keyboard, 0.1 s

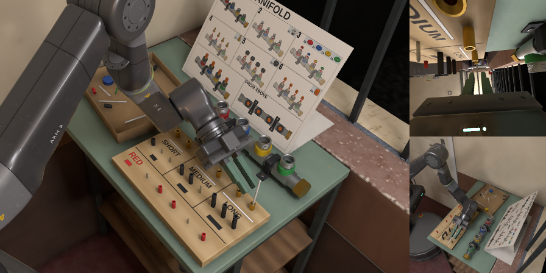R 142 774 613, 57 44 -70, 78 -1 63, 15. Base. Camera 855, 5 72 70, 100 -7 0

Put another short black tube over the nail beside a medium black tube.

> a9 r6 w15 i2 e2 j1
